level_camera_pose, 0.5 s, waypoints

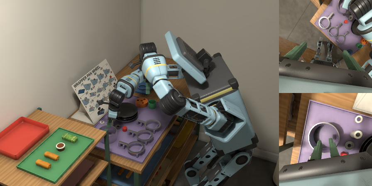R -183 1263 1627, -28 96 -1, -4 0 100, 22. L 41 927 1526, 0 100 0, -7 0 100, 110. Base. Camera 2193, 0 54 84, 100 0 0
R454816657472596499496500600022 L510732632500600500493500600110 B500500500

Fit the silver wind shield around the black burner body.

R453819641474597498493500600022
